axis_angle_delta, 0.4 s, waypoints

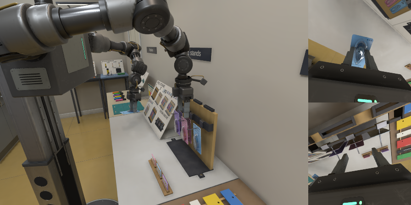R 573 -48 250, 0 0 -100, 16 -99 0, 72. L 299 306 125, -14 -10 -99, 61 -79 0, 32. Base. Camera 448 -710 543, 0 94 -34, 100 -2 -5

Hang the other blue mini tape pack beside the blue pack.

right position: 0.3 -2.8 5.8; rotation: 0.05 0.49 -0.87 33.3
left position: 5.1 -8.8 6.4; rotation: -0.36 0.30 0.89 26.4; gripper: 2.7
base: 0.0 0.0 0.0
